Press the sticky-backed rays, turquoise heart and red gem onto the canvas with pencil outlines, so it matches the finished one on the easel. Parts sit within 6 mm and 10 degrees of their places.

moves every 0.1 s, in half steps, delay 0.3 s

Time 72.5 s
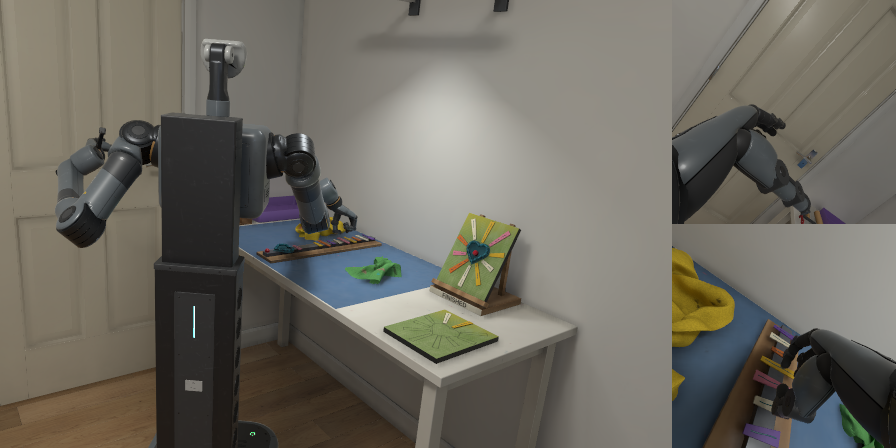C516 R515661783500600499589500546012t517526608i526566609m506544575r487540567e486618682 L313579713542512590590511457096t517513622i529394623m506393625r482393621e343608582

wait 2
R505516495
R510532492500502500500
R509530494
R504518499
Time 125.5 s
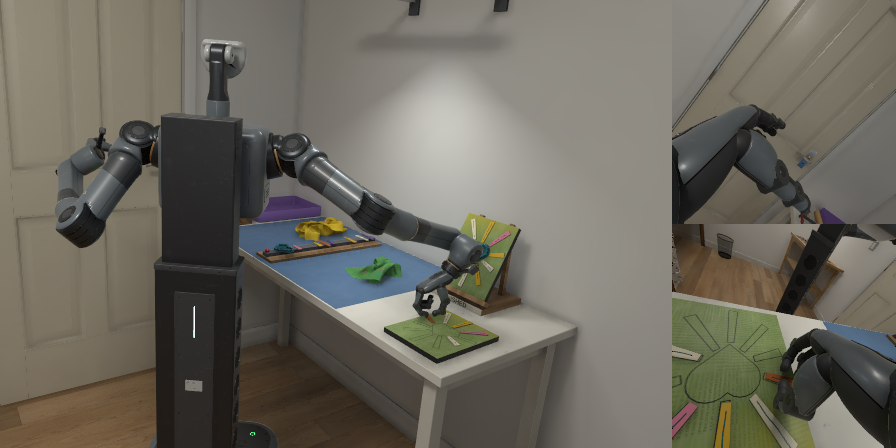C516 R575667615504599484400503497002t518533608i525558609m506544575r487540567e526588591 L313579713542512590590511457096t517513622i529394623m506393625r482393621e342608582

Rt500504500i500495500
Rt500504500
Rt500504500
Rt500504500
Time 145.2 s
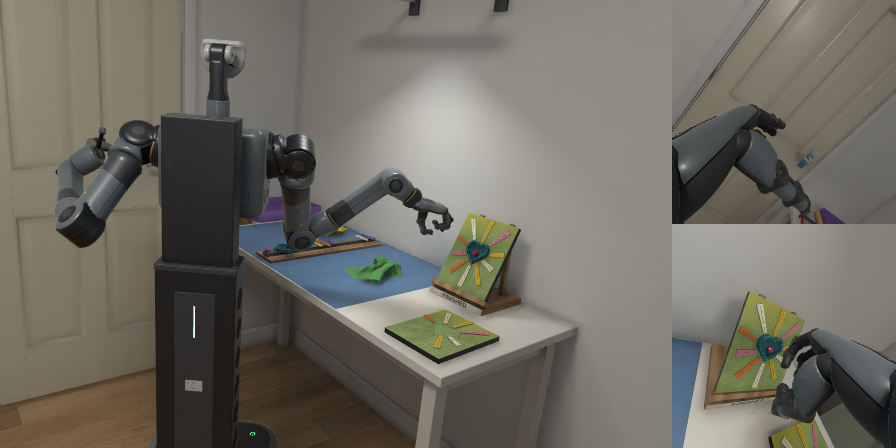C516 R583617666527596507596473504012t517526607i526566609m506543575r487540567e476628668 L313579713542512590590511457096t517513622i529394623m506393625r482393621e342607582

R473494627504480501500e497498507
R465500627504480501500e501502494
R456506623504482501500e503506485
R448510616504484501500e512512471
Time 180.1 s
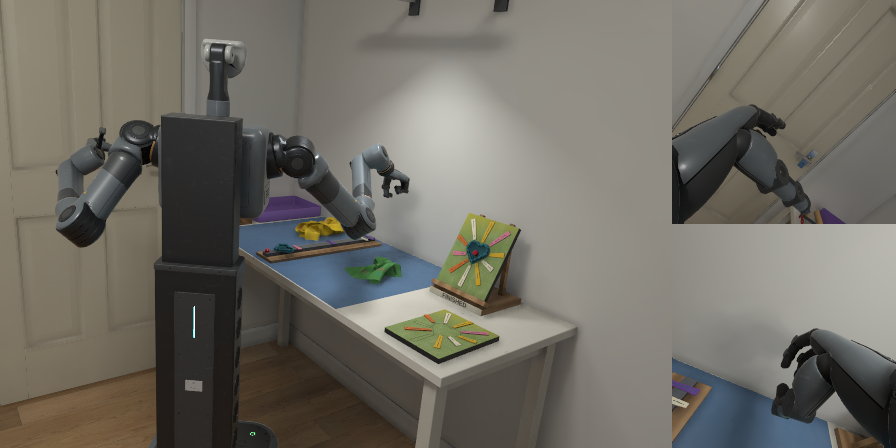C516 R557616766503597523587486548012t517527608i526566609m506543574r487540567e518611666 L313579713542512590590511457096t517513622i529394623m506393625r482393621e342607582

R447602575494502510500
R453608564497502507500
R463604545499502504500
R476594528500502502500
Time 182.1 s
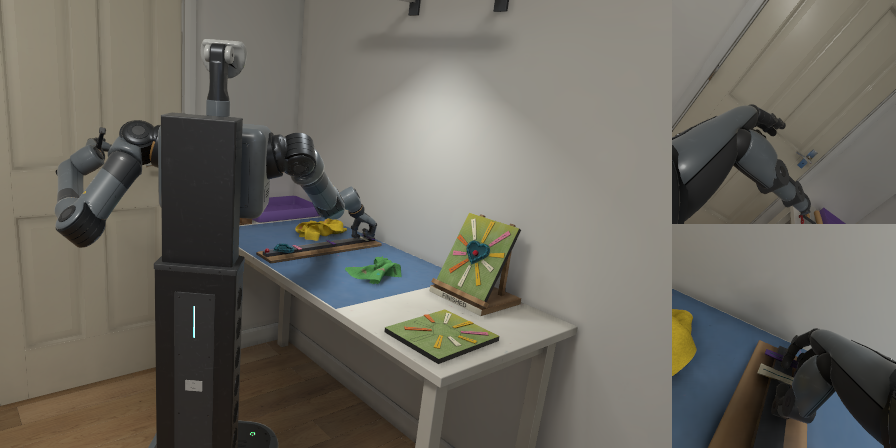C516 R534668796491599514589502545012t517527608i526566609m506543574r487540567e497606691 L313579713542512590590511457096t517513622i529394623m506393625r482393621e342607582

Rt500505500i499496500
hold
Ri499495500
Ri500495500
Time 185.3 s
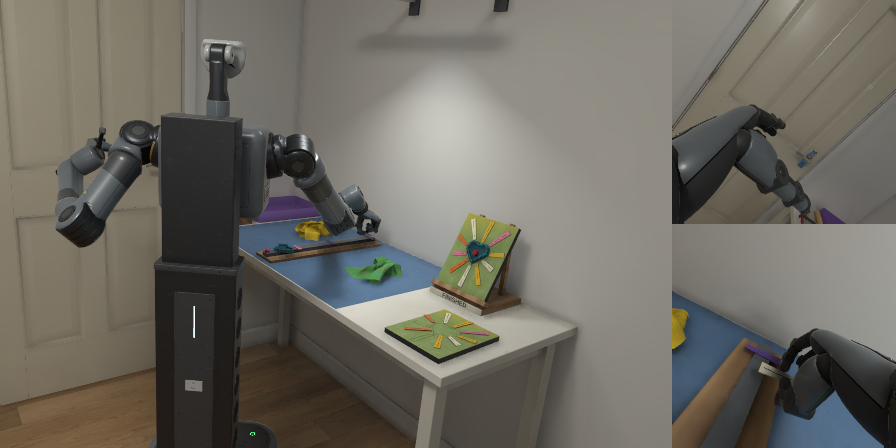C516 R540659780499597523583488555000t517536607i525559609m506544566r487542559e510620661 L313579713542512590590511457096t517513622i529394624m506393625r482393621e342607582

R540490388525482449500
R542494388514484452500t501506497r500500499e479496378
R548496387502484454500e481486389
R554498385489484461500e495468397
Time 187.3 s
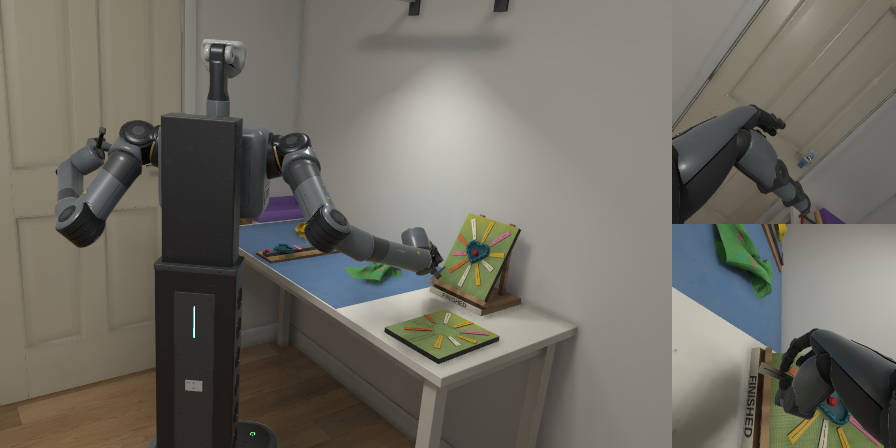C516 R588650651564577509495492600000t517536607i525559609m506545564r486543556e494595571 L313579713542512590590511457096t517513622i529394623m506393625r482393621e342607582

R485510391476486559500e543500517
R478510392483486561500e547508526
R467512393487484562500e551500527
R457518393494482555500e547486518
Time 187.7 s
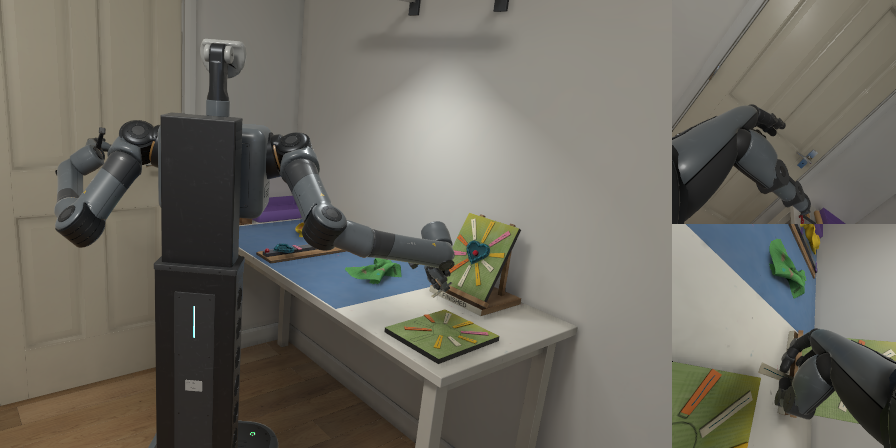C516 R586653625539592495482512598000t517536608i525559609m506545564r486543556e498594573 L313579713542512590590511457096t517513622i529394623m506393625r482393621e342607582

R451520394498482548500
R450524405500484535500
R454526422499488523500
R463526445499490513500
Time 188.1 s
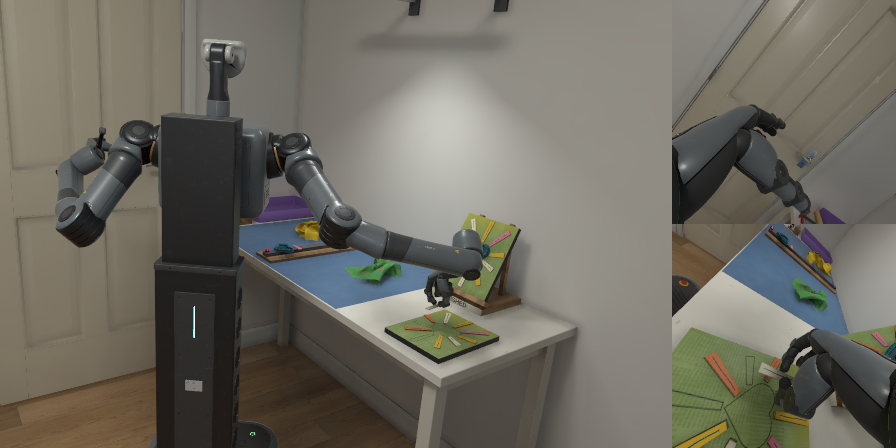C516 R577656601500600492465508593000t517536608i525559609m506545564r486543556e507592576 L313579713542512590590511457096t517513622i529394623m506393625r482393621e342607582

R473524461499492506500
R485520479t501505498i500496498
R494514491t501503499i500497499m500500501r500500501
Rm500500502r500499502
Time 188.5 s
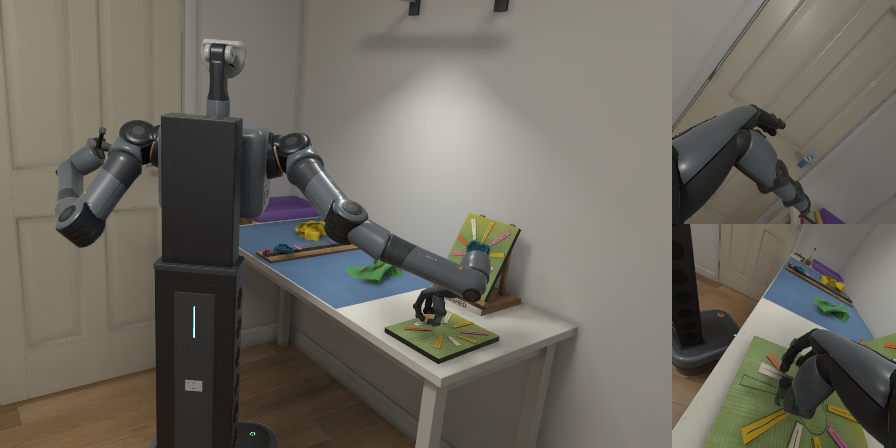C516 R567661586486599491456502590000t517536608i525559609m506545564r486543556e508591576 L313579713542512590590511457096t517513622i529394623m506393625r482393621e342607582

Rm500500503r500499503
Ri500497498
hold
hold
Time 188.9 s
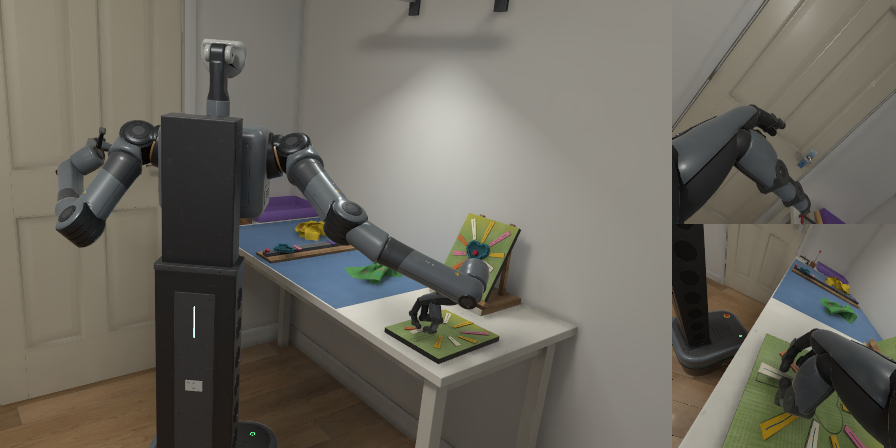C516 R566664584485599491455501589000t517536608i525559609m506544565r487542558e507592576 L313579713542512590590511457096t517513622i529394623m506393625r482393621e342607582

hold
R500512502
R502524502
R502524502500498500500
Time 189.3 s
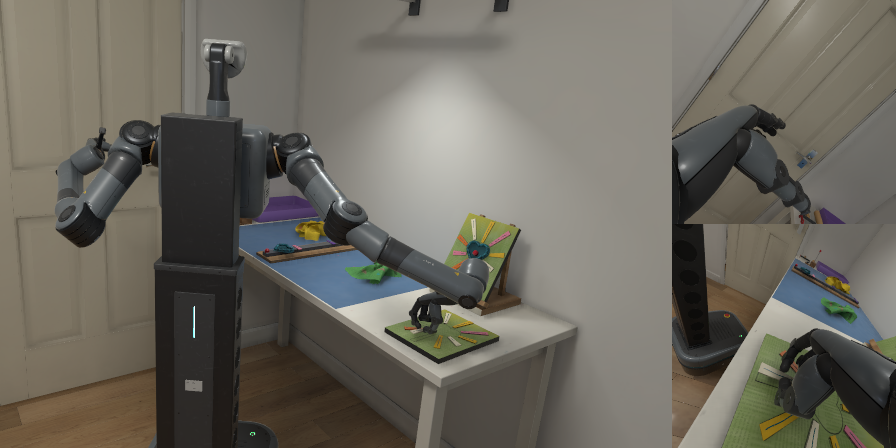C516 R566664584485599491455502589000t517536608i525559609m506545567r487542559e508592576 L313579713542512590590511457096t517513622i529394623m506393625r482393621e342607582

R502518500
R500514500
R500510500t500502499i500498499m500500501
R498508500t500501500i500499500
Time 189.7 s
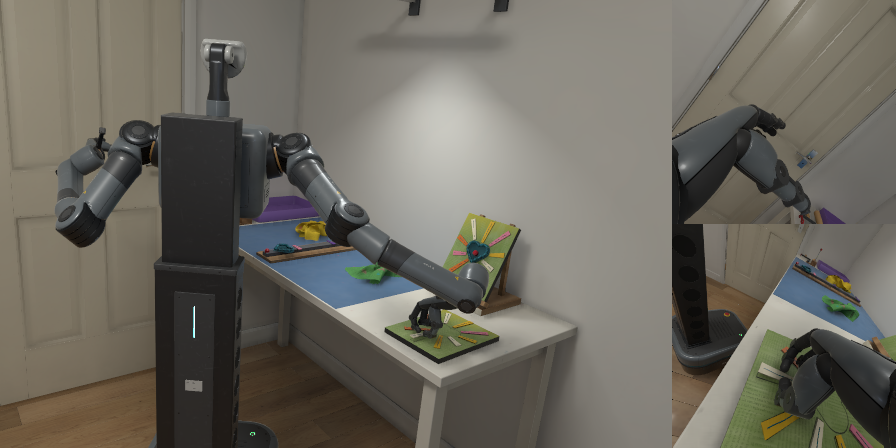C516 R566668584485599491454502589000t517536608i525559609m506545567r487542559e509593578 L313579713542512590590511457096t517513622i529394623m506393625r482393621e342607582

Rt500499500i500501500m500500499
Rm500500499
Rt500498501i500503500
Rt500497501i500503500
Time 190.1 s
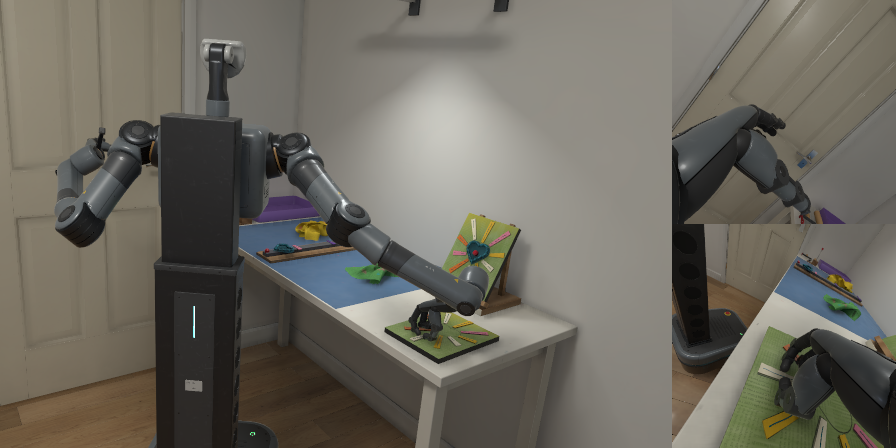C516 R566669584486599491454502589000t517536607i525559609m506545567r487542559e510593579 L312579713542512590590510457096t517513622i529394623m506393625r482393621e342607582

Rt500495502i501505501
Rt500494502i501505501
Rt500494502
Rt499494502i500504501
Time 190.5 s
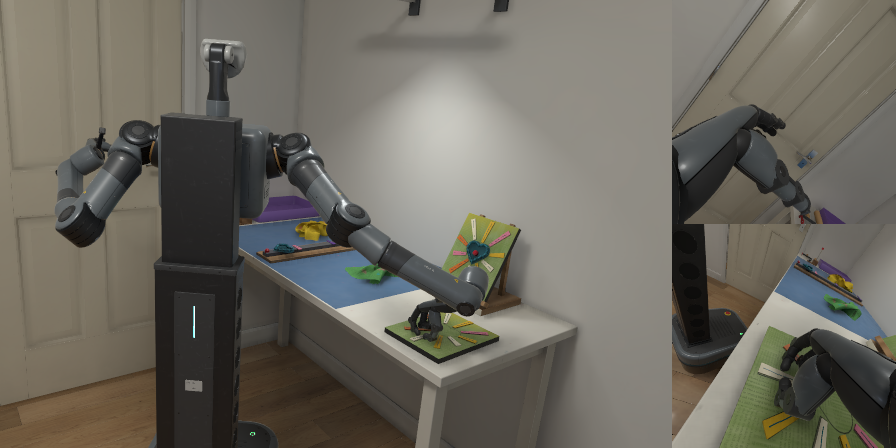C516 R566669585486599491454502589002t518535607i525562608m506545566r487542559e510594579 L313579713542512590590510457096t517513622i529394623m506393625r482393621e342607582

R500502498t499494502
R500492498
R500480498t499495502
R500482498t500499500i500499500m500499509r500499507
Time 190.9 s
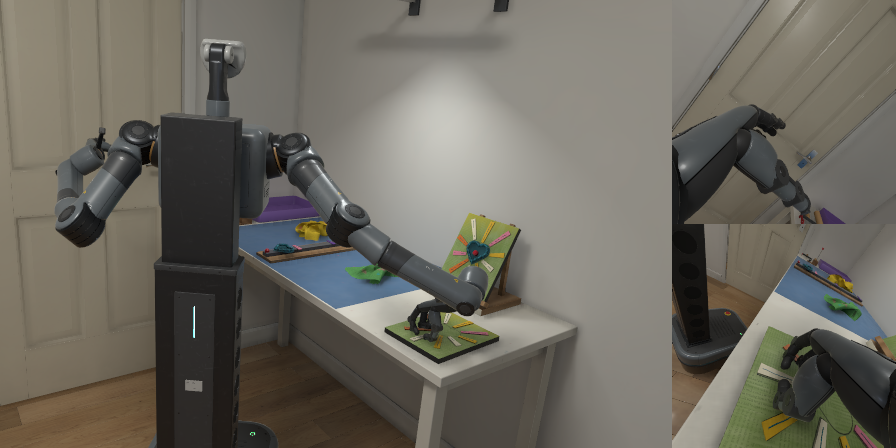C516 R566669585486599491454502589008t518531607i526565609m506545566r487542559e509594579 L312579713542512590590510457096t517513622i529394623m506393625r482393621e342607582

R500492500t501504498i500497499m500499508r500499506
Rt501503499i500497500m500500507r500499506
Rt500502499i500498499
Rt500503499i500497499m500500498r500500499
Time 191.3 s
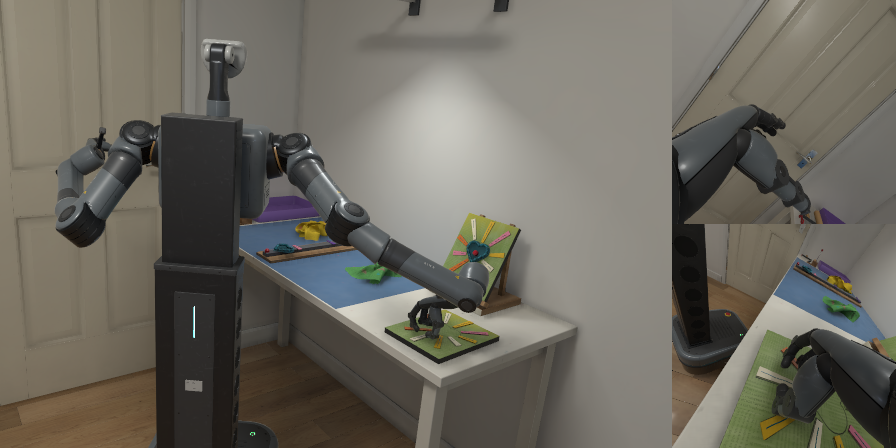C516 R566667584486599491454502589010t517528608i526565609m506543573r487541564e509592577 L313579713542512590590511457096t517513622i529394623m506393625r482393621e342607582

Rt500502500i500495500m500500501r500500501
Rm500500501
Rt500502501i500496501r500500501
Rt500502500i500495500
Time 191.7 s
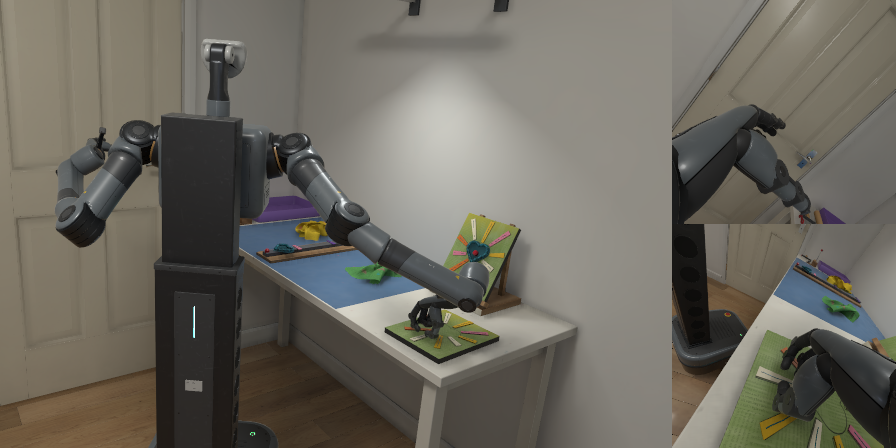C516 R566667584486599491454502589005t518531607i525562608m506544573r487540566e509592578 L313579713542512590590511457096t517513622i529394623m506393625r482393621e342607582

Rt500503500i500495500
Rt500504500i500495500
Ri500495500
Rt500504500
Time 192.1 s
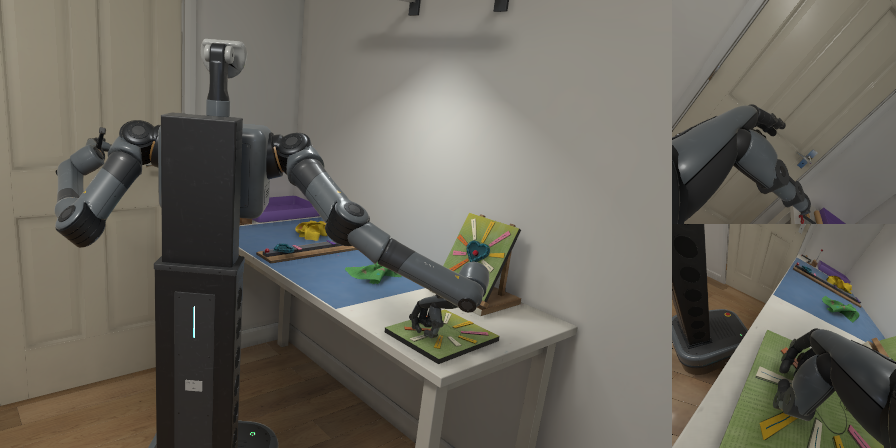C516 R566667584486599491454502589000t518533608i525556609m506544575r487540567e509592578 L313579713542512590590511457096t517513622i529394623m506393625r482393621e342607582

Rt500504500i500497500
R498508502t500504500
R499516504t500504500
R498522502t500501499i500498499
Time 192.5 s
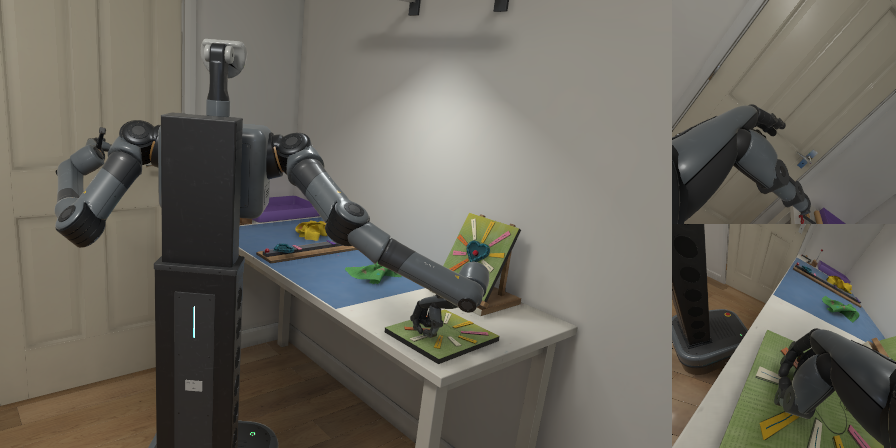C516 R566667584486599491454502589000t518538608i524551609m506544575r487540567e509592578 L313579713542512590590511457096t517513622i529394623m506393625r482393621e342607582

R500524502t500502498i500497498m500500497r500500498
Rt500504498i499495497r500500497
R500522500t501506498i500494497m500500497
Rm500500497r500500497
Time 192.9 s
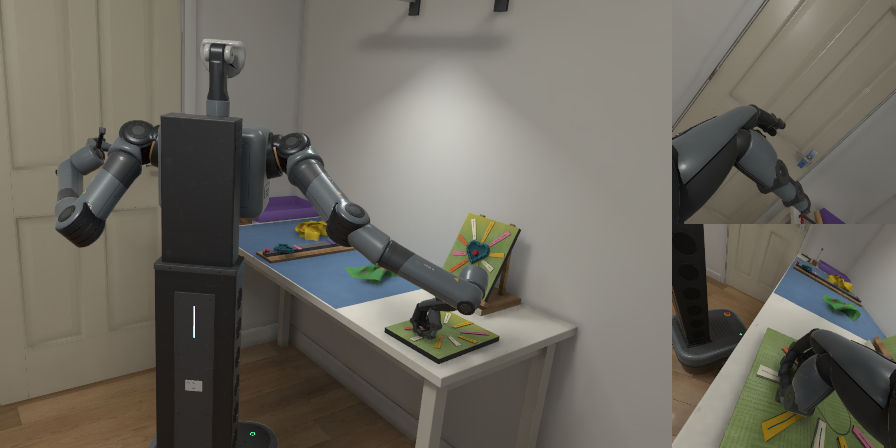C516 R566669585486599491455501589000t518539606i524550608m506544575r487540566e510593579 L312579713542512590590510457096t517513622i529394623m506393625r482393621e342607582

Rm500500497r500500497
R500518500m500500497
R502504500m500500497r500500497
R502490500e491502496
R502480508t500501500i500500499m500499500r500501500
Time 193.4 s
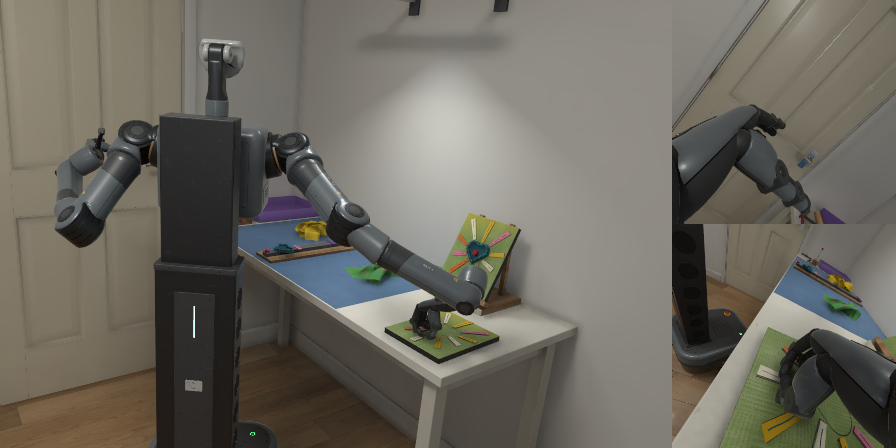C516 R566669585486599491455502589000t518538606i524550607m506544570r487541562e510593579 L312579713542512590590510457096t517513622i529394623m506393625r482393621e342607582

R499472521t500493501i501510500m500500504r500500504
R495468542499496494500t500487502i502516501m500500506r500500506
R497466566499492488500t500487502i502515501m500500506r500499505
R495466595499488476500m500500504r500500503
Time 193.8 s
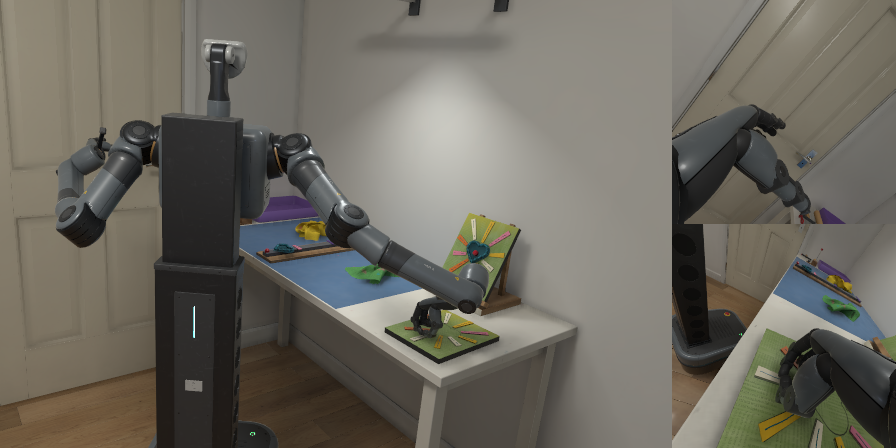C516 R566666586486599491454502589000t517539607i524550608m506543568r487541560e508593577 L313579713542512590590511457096t517513622i529394623m506393625r482393621e342607582

R490468617500486463500t500497499e442526487
R483472623502486452500r500500501e428550498
R480476619504486446500e428546500
R477480618508484445500e430534499
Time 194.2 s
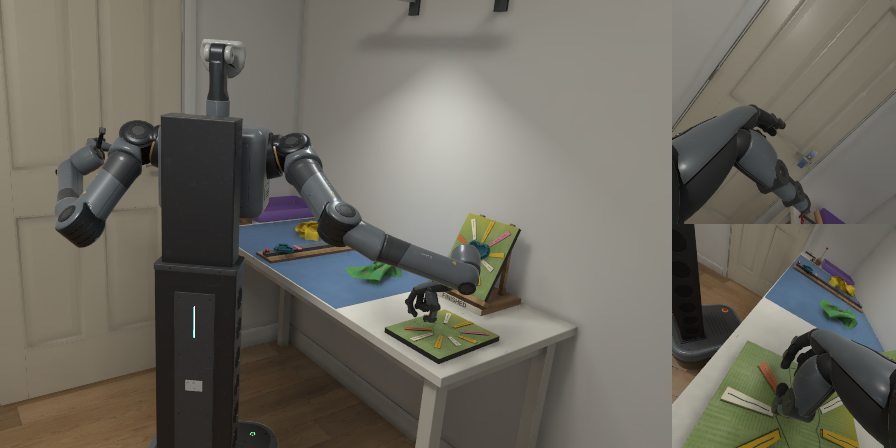C516 R566659603500599488449510585013t517526609i526566609m506543575r487540566e499594573 L313579713542512590590511457096t517513622i529394624m506393625r482393621e342607582

R475482618514484445500e433532505
R472484619518482453500e441534513
R470486620520482463500
R466486622522480479500
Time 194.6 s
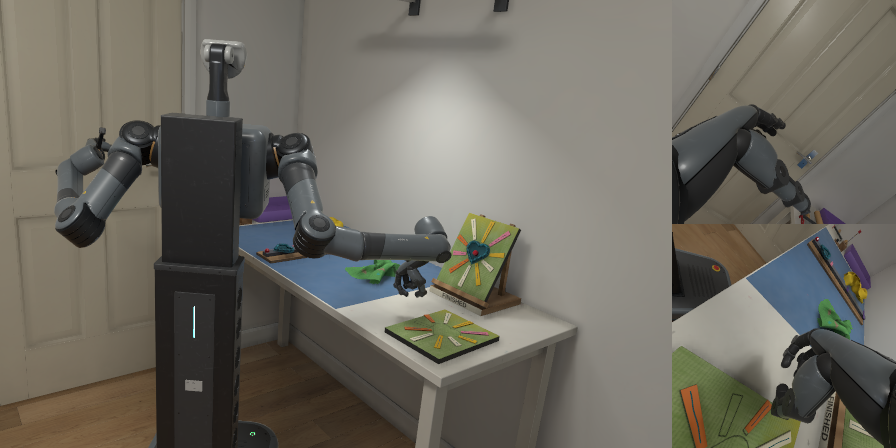C516 R563654628539592493448528581013t517526607i526567609m506544575r487540567e484603573 L313579713542512590590511457096t517513622i529394623m506393625r482393621e342607582

R462486621521480493500
R458486622519480502500
R453488617518480506500e537522528
R444490615518478508500e543514525
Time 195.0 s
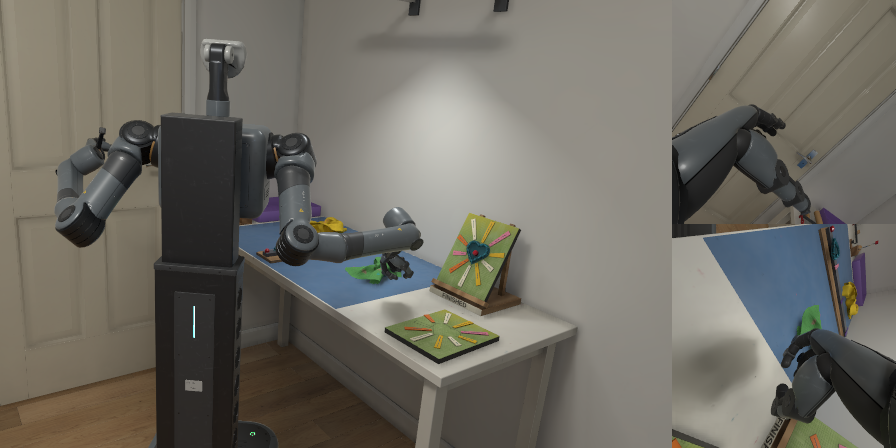C516 R557650655559580512444529578013t517526607i526567609m506544575r487540567e480610579 L313579713542512590590511457096t517513622i529394623m506393625r482393621e342607582

R439492612516478509500
R432494608515480511500
R425496605515480511500
R418498601515480511500
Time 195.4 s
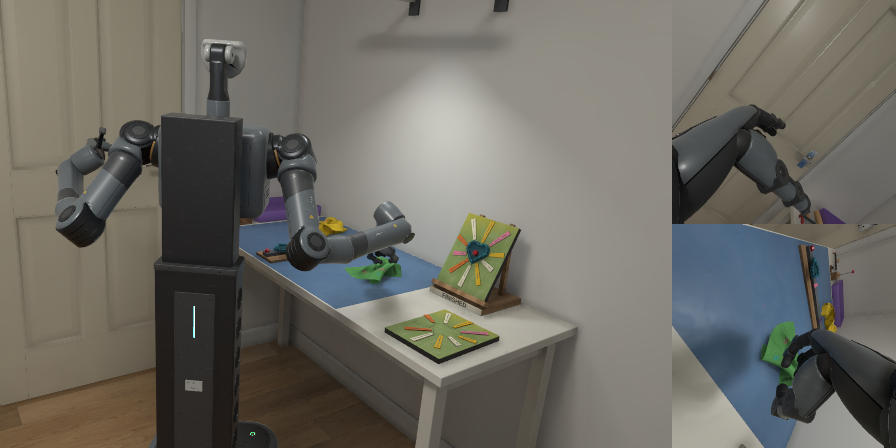C516 R546648681552579531432517571013t517526607i526567609m506544575r487540567e488614585 L313579713542512590590511457096t517513622i529394623m506393625r482393621e342607582

R413498596513480513500
R409500586511480514500
R404502581509480514500
R398504576501482520500
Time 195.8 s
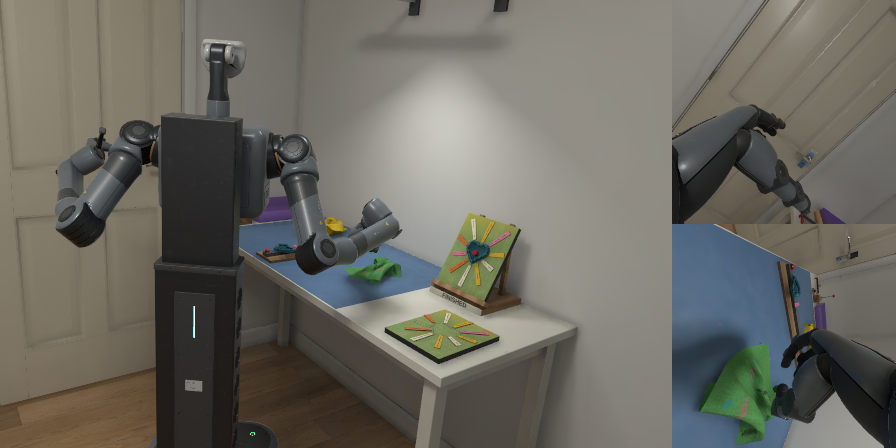C516 R529647704540579546421504562013t517526607i526567609m506544575r487540567e492621596 L313579713542512590590511457096t517513622i529394623m506393625r482393621e342607582

R395504573487482523500e518528578
R396506567473484525500
R395506561463486525500
R392508555453488521500
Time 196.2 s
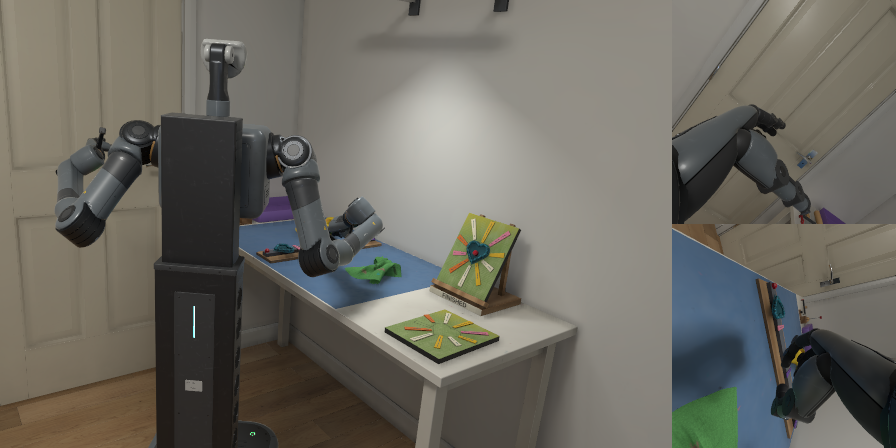C516 R507648721522582553414491550013t517526607i526567609m506544575r487540567e495627610 L313579713542512590590511457096t517513622i529394623m506393625r482393621e342607582

R391512551452490515500
R383516547455490508500
R384518541462490503500e475502608
R394520532471492500500
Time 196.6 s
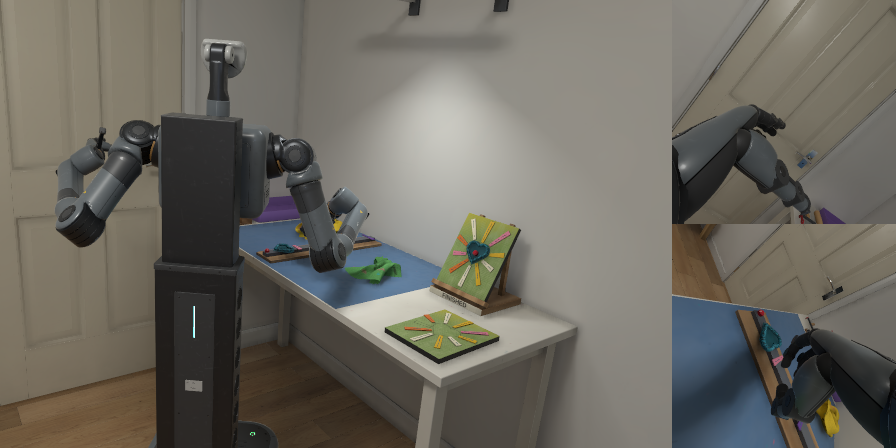C516 R483650734503596528411490544013t517526607i526567609m506544575r487540567e500630634 L313579713542512590590511457096t517513622i529394623m506393625r482393621e342607582

R411522522484494500500
R433524513492496500500
R453524509
R475520506500498500500
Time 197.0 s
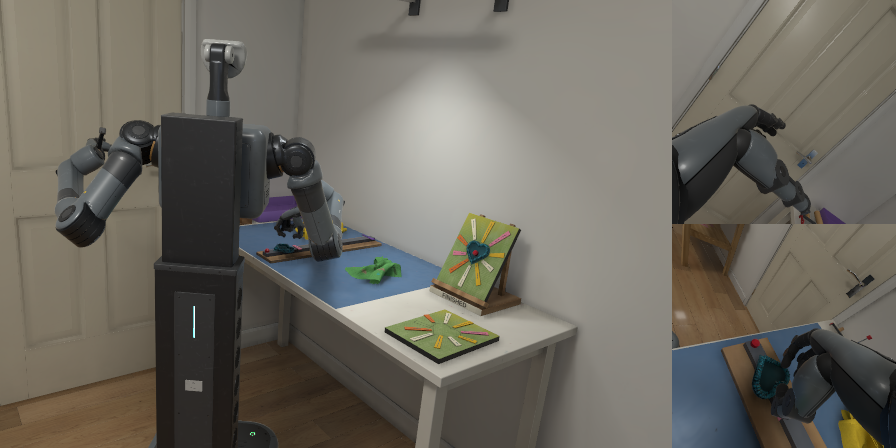C516 R459655741500600502408499539013t517526607i526567609m506544575r487540567e495630653 L313579713542512590590510457096t517513622i529394623m506393625r482393621e342607582

R490512502
R498506500
hold
hold
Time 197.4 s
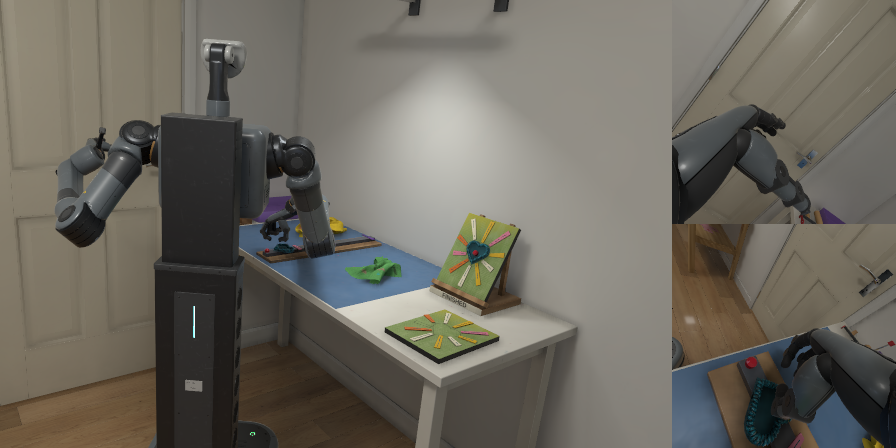C516 R450660743500600499407501537013t517526607i526567609m506544575r487540567e492630656 L313579713542512590590511457096t517513622i529394623m506393625r482393621e342607582

hold
R507508505
R512518508
R510524506
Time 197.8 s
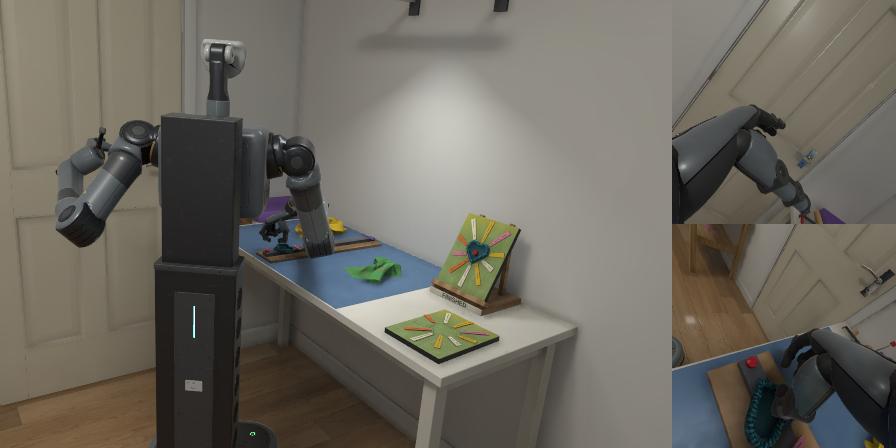C516 R450660743500600500407500537013t517526607i526567609m506544575r487540567e492630655 L313579713542512590590511457096t517513622i529394623m506393625r482393621e342607582

R502524502
R500520498
R500510498
R500504500
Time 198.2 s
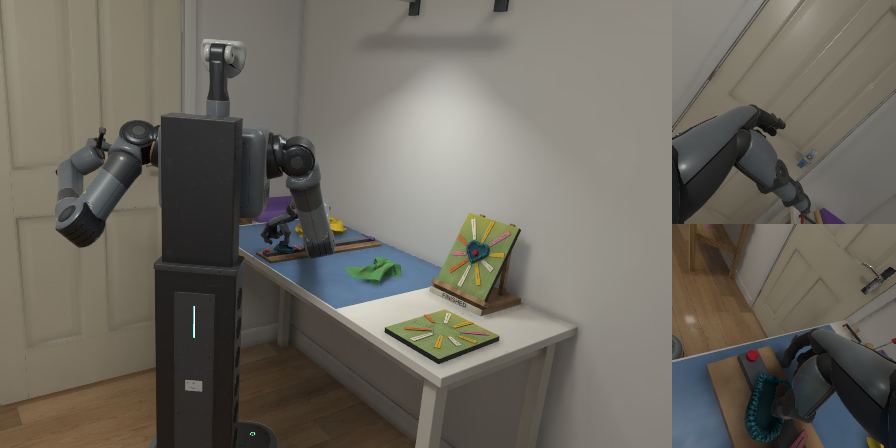C516 R451664744500600499407500537013t517526607i526567609m506544575r487540567e492630655 L313579713542512590590511457096t517513622i529394623m506393625r482393621e342607582

hold
Rt500505500i500495500
hold
Ri500495500
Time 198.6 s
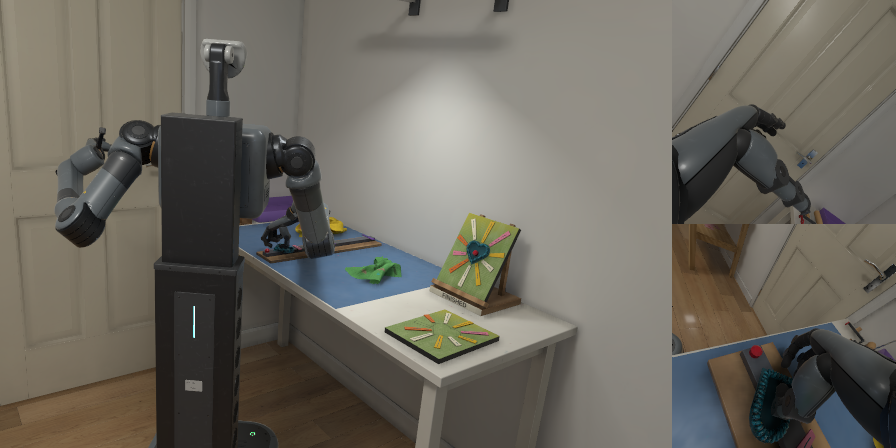C516 R451666744500600500407500537013t517526607i526567609m506544575r487540567e492630655 L313579713542512590590511457096t517513622i529394623m506393625r482393621e342607582

Ri500495500
Ri500495500
Rt500501500i500495500
Rt500502500i500495500
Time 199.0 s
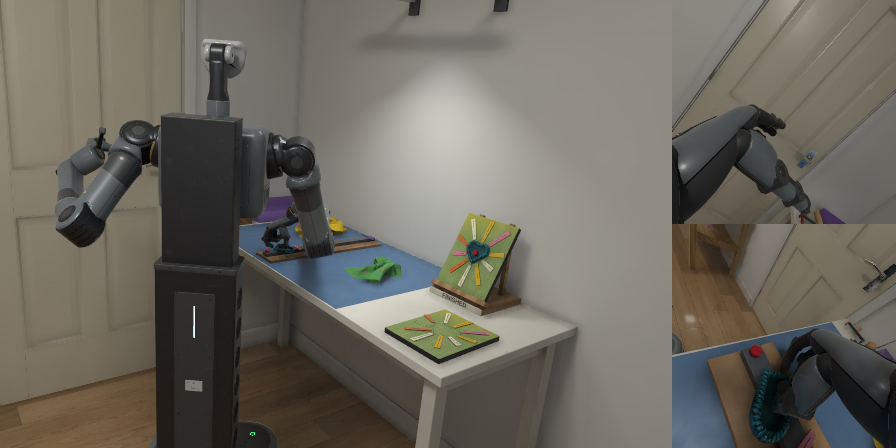C516 R451666744500600500407500537006t518530607i525562609m506544575r487540567e492630655 L313579713542512590590511457096t517513622i529394623m506393625r482393621e342607582

Rt500503500i500495500
Rt500504500i500495500
Rt500501499i500498499
Rt501506497i500495496m500500498r500500498
